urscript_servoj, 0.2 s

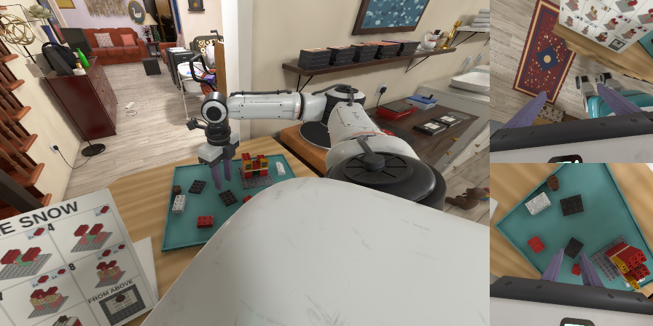R joints 66 80 -68 113 86 -90 36, 382 -401 96, 0 0 -100, -7 -100 0, 39. L joints -2 128 44 119 -37 99 -130, 269 258 382, 0 0 -100, 0 -100 0, 128. Torso joints 373. Base. Head -60 40. Camera 112 -74 532, 38 -66 -65, -87 -50 0
servoj([1.1527, 1.4001, -1.1874, 1.9735, 1.4958, -1.5733, 0.6300]) # right
rq_move(177) # right
servoj([-0.0403, 2.2320, 0.7752, 2.0831, -0.6418, 1.7271, -2.2613]) # left
rq_move(0) # left
set_torso([0.373])
set_base([0.000, 0.000, 0.0000])
set_head([-1.0509, 0.7013])

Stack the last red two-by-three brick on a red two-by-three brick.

servoj([1.1155, 1.2869, -1.1886, 2.0516, 1.4346, -1.5798, 0.4787]) # right
servoj([-0.0404, 2.2310, 0.7746, 2.0842, -0.6427, 1.7261, -2.2612]) # left
set_head([-1.0492, 0.7013])
